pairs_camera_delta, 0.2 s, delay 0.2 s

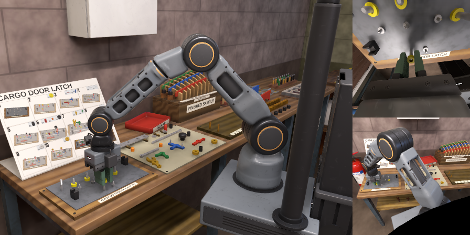R -222 187 990, -4 94 33, 65 -23 73, 16. Base. Camera 562, 3 -94 -33

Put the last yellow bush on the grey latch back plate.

position x=+0 y=+2 z=+1 grip=-16 | base forward=+0 left=+0 turn_left=+0.0
